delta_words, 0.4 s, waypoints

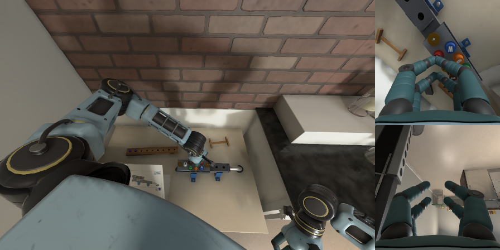R 301 554 -89, -14 76 -63, 98 0 -22, 26, tips 18 -21 131, 19 21 131, -19 20 131, -19 -21 131. L 54 639 271, 13 98 15, -65 20 -73, 0, tips 19 1 128, 19 -8 130, -19 -6 130, -19 3 130. Base. Camera 1617, 0 80 61, 100 0 0

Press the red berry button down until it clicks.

R right 0t500500500i500500500m500500500r500500500 L right 3 down 3 away 4 tipnear 13 tipleft 13t500475483i500541467m500540466r500461465 B500500500
